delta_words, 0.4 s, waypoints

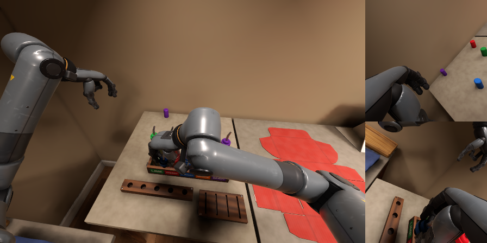R -64 398 264, -5 100 3, -87 -6 48, 25, tips 16 23 124, 25 64 125, 6 66 125, -14 43 57. L -290 282 448, 2 100 6, -37 7 -93, 64, tips 16 -6 123, 27 -87 125, 6 -87 125, -13 -40 66. Base. Head 8 41. Camera 600, 0 66 75, 100 0 0

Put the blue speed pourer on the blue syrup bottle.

R right 67 up 55 away 34 tipright 1 close 15t502515496i499493498m500494498r500499500 L right 0 tipaway 0t500500500i500500500m500500500r500500500 B500500500 E501500
